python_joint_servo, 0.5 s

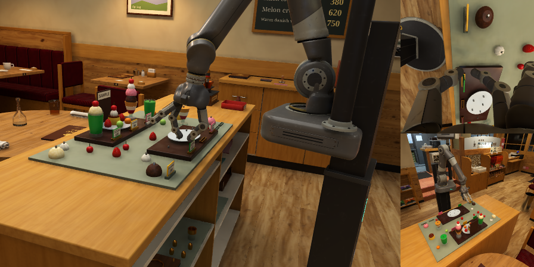R joints -14 12 20 136 -23 31 25, 397 203 116, 12 2 -99, 97 23 12, 15, tips 0 -20 175, 30 122 160, 0 18 178, -30 123 159. Torso joints 785. Base. Camera -181 1108 444, 48 -83 -29, -85 -52 7
arm.servo_j([-0.249, 0.218, 0.345, 2.369, -0.409, 0.542, 0.445])
arm.gripper.move(0.015)
arm.move_thumb(0.000, -0.020, 0.175)
arm.move_index(0.030, 0.122, 0.160)
arm.move_middle(0.000, 0.018, 0.178)
arm.move_ring(-0.030, 0.123, 0.159)
torso.move(0.785)
base.move(0.000, 0.000, 0.000)

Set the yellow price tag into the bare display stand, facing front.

arm.servo_j([-0.495, 0.354, 0.348, 2.219, -0.519, 0.610, 0.728])
arm.move_thumb(0.000, -0.021, 0.175)
arm.move_index(0.030, 0.124, 0.157)
arm.move_middle(0.000, 0.018, 0.177)
arm.move_ring(-0.030, 0.125, 0.157)
